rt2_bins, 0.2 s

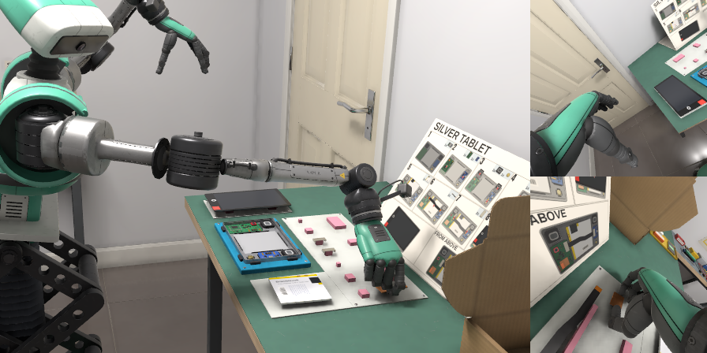R 667 -465 853, 0 0 -100, 9 -100 0, 11, tips 17 28 107, 18 64 108, 6 44 66, -10 40 59, -21 40 53. L 400 208 1166, 0 0 -100, -100 0 0, 96, tips 15 12 123, 21 -106 124, 4 -106 125, -13 -107 122, -28 -104 102. Base. Camera 83 -1512 1494, 29 90 -33, 96 -29 3

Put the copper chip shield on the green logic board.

0 123 135 149 128 128 128 255 128 128 128 128 128 128 128 128 128 128 129 127 128 128 128 128 128 128 128 128 128 0 128 128 128 128 128 128 128 128 128 128 128 128 128 128 128 128 128 128
